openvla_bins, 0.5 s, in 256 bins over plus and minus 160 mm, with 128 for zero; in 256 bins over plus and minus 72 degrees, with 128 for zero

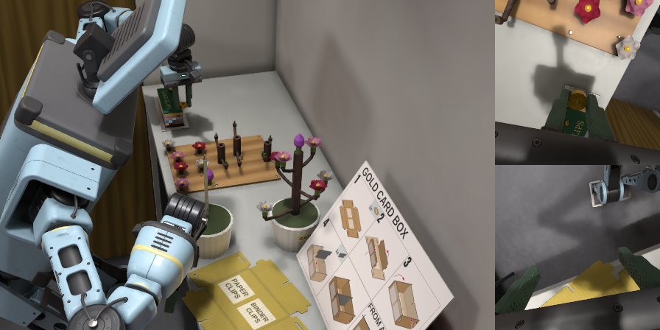R -166 261 1495, -20 79 58, -6 -60 80, 110. L -190 -181 2040, 0 80 59, -94 20 -27, 25. Base. Camera 1183, 0 -80 -60

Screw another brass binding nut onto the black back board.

128 128 128 128 128 128 255 108 95 172 128 83 95 37 128 128 128
